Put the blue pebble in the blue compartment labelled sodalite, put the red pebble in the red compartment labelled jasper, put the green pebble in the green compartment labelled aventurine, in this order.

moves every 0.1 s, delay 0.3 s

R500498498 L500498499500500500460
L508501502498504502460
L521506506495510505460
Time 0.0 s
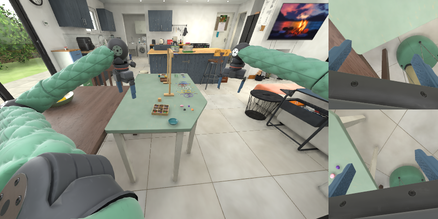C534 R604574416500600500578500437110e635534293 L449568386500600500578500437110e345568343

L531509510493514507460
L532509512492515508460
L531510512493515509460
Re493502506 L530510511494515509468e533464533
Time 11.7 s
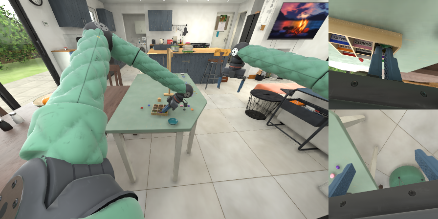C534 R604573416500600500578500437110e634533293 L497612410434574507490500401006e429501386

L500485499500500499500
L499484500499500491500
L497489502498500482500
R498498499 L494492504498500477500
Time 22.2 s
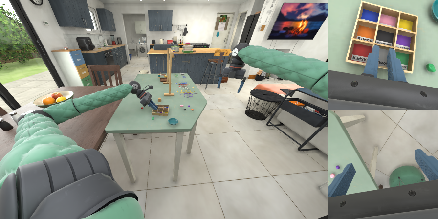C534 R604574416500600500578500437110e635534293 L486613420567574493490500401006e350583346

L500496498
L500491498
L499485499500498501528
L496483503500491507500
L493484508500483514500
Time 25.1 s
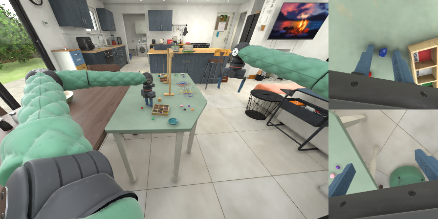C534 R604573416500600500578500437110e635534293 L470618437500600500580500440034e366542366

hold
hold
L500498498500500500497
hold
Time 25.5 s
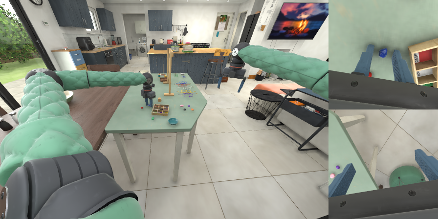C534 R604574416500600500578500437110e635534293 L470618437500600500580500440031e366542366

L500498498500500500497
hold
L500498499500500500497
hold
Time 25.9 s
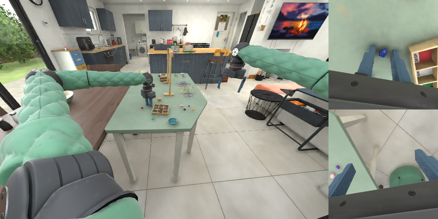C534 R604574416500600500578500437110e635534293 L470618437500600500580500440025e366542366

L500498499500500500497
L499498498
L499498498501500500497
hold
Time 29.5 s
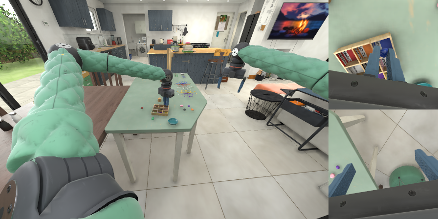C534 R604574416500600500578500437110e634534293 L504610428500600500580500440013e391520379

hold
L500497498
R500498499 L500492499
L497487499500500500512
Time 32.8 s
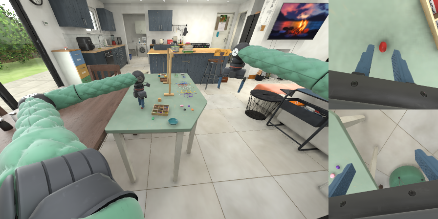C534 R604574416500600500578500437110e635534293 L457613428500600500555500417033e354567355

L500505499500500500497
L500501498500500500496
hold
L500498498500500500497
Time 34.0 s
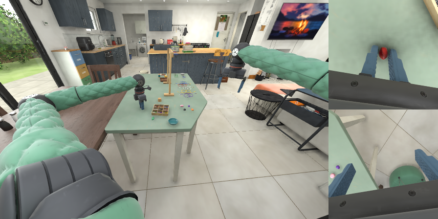C534 R604574416500600500578500437110e635534293 L457618428500600500551500414020e354567354

L499498499
L500498499500500500497
hold
L500498498500500500497
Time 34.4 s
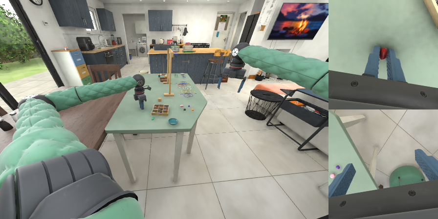C534 R604574416500600500578500437110e635534293 L457618428500600500552500414014e354568354

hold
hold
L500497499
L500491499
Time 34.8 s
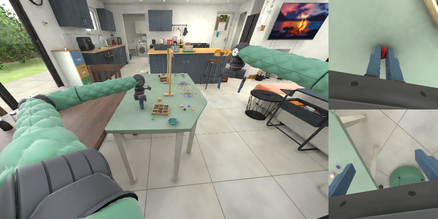C534 R604574416500600500578500437110e635534293 L457618428500600500552500414010e354568354

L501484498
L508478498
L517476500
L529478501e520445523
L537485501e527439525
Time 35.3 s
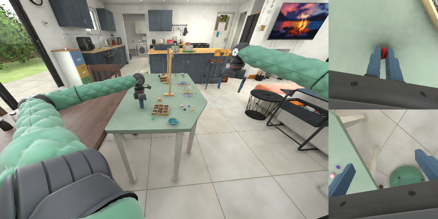C534 R604574416500600500578500437110e635534293 L458614428500600500552500414011e355565355

L543492500
L542496501
L536503501
L530507501
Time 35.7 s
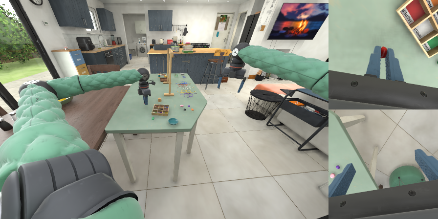C534 R604574416500600500578500437110e635534293 L470607429499600500552500414010e364543364

L517505500
L506501499
hold
hold
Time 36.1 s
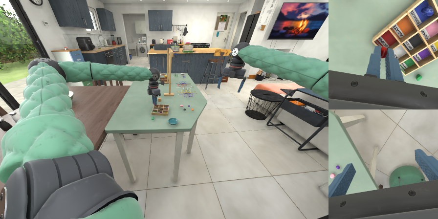C534 R604573416500600500578500437110e634534293 L484609430499600500551500414010e375530371

hold
hold
L500503499
L500507499500500500511
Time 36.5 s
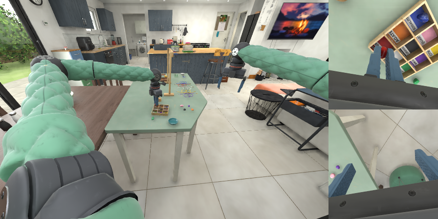C534 R604573416500600500578500437110e635534293 L485610430500600500551500414010e375530371

L500505499
L500501499
hold
L499497498
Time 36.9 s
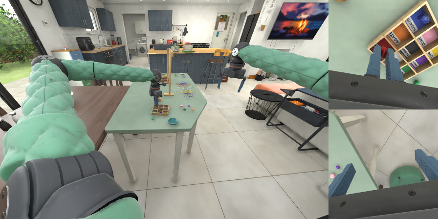C534 R604573416500600500578500437110e634534293 L485612430500600500551500414010e375530371

L500492498
L500487496501500500513
L498486484
L496488470500501500500e488512494
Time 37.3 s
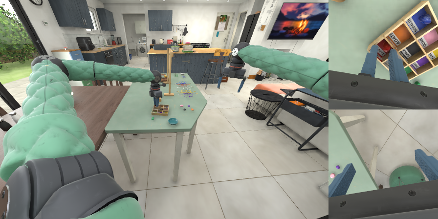C534 R604573416500600500578500437110e634534293 L485612430500600500551500414021e375530371

L494492459
L494496453500501500500
L494499451
L494501452499501500500
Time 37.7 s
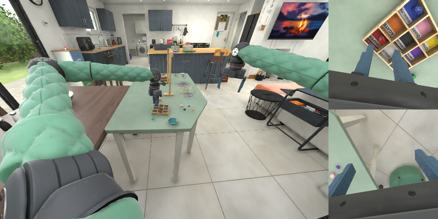C534 R604574416500600500578500437110e634534293 L484607422500600500551500414034e369536367

L495504455499502500500
L496506462
L497504477
L499501490
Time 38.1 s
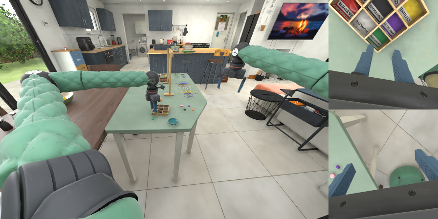C534 R604574416500600500578500437110e634534293 L482608402500600501550500413034e361548362

hold
L500498499
L499498499500498500500
L499501499500486500500
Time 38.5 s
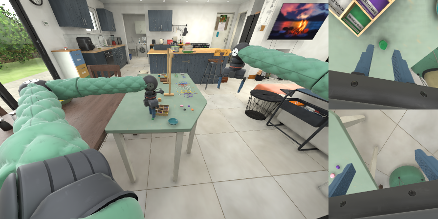C534 R604574416500600500578500437110e635534293 L481610394500600500549500413034e359552360

L500505500500472500500
L501507500500465500500
L501507500500467500500
L500510499500479500500
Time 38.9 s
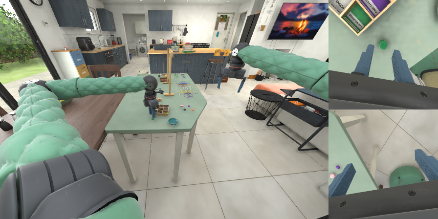C534 R604574416500600500578500437110e634534293 L481610394500600500560500420034e359552360

L499512499
L499510499
L500505499500500500497
hold
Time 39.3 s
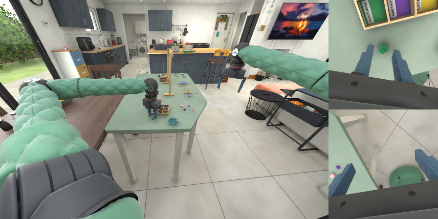C534 R604574416500600500578500437110e634534293 L481615395500600500586500449034e359552361

L500499498500500500497
hold
L500498499500500500497
hold
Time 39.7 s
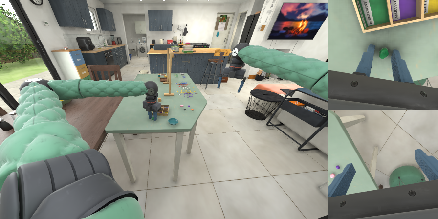C534 R604574416500600500578500437110e634534293 L481618395500600500586500449028e360551361

L500498499501500500497
hold
L499498498500500500497
Le503496503
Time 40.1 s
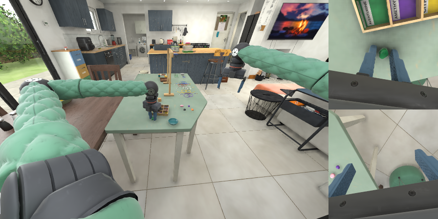C534 R604574416500600500578500437110e634534293 L481618395500600500586500449022e360551361

L500498499500500500497
hold
L500499499500500500497
hold
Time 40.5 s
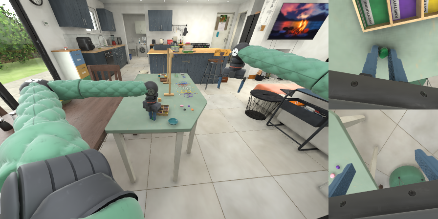C534 R604574416500600500578500437110e634534293 L481618395500600500586500449017e360552361

L499497498
L499492498
L500485500
L501477505
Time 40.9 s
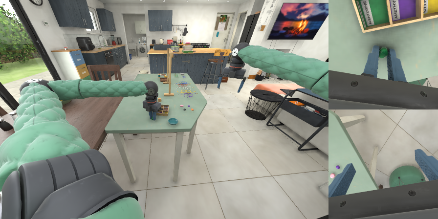C534 R604574416500600500578500437110e634534293 L481617395500600500586500449016e359552361

L502473511
L503478521
L504488529e516472512
L504499530e518475513
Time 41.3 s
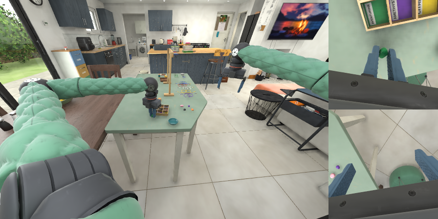C534 R604574416500600500578500437110e635534293 L481610397500600500586500449016e360550361

L503507525
L501506514
hold
hold
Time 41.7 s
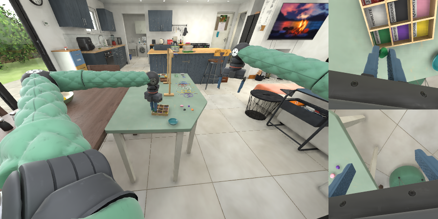C534 R604574416500600500578500437110e634534293 L483609409500600499586500449016e365541365

L500498498
hold
hold
L501503499
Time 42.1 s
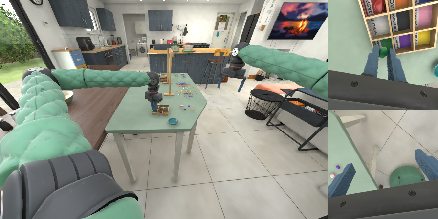C534 R604573416500600500578500437110e635534293 L483609411500600500586500449016e365541365

L501508500500500500507
hold
L500501499
hold
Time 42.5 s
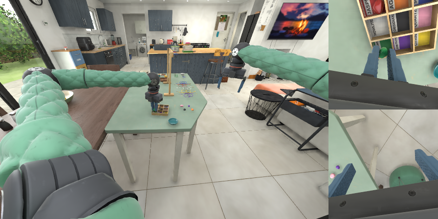C534 R604573416500600500578500437110e634534293 L483612411500600500586500449016e366540366

hold
L500492499
L500485498500500500540
L499472494500500500540
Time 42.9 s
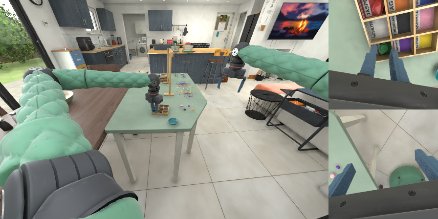C534 R604573416500600500578500437110e634534293 L483612411500600500586500449023e366540366

L498462489500500500525
L497455481
L495455473
L494461469
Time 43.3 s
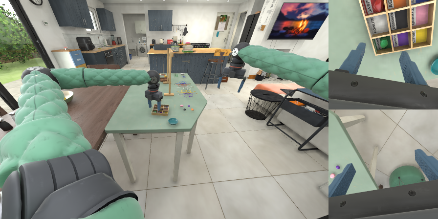C534 R604574416500600500578500437110e634534293 L483602409500600500586500449070e364540364

L495467470
L497480481
L499492492
hold
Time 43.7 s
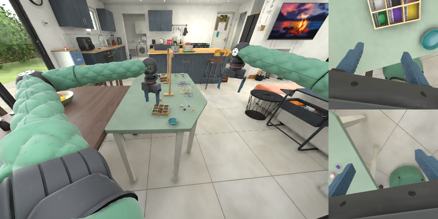C534 R604573416500600500578500437110e635534293 L481586398501600500586500449070e361544361

hold
hold
hold
hold
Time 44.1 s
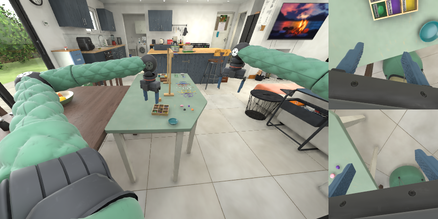C534 R604574416500600500578500437110e634534293 L481585396500600500586500449070e360544361

hold
L500499498
hold
L500498498
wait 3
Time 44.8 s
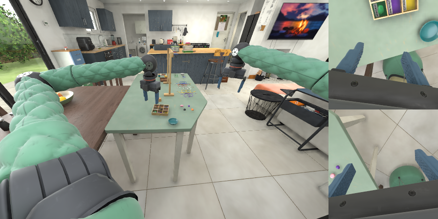C534 R604573416500600500578500437110e634534293 L481585396500600500586500449070e360544361

hold
hold
hold
hold
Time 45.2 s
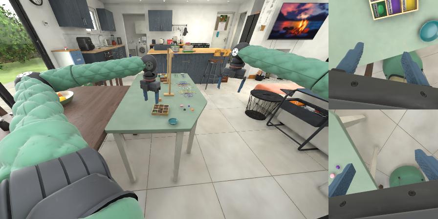C534 R604573416500600500578500437110e634534293 L481585396500600500586500449070e360544361

hold
hold
hold
hold
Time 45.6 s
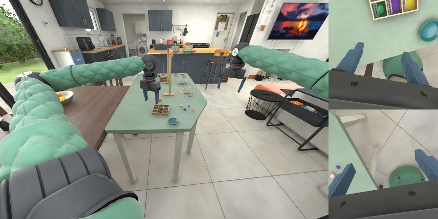C534 R604573416500600500578500437110e634534293 L481585396500600500586500449070e360544361

done
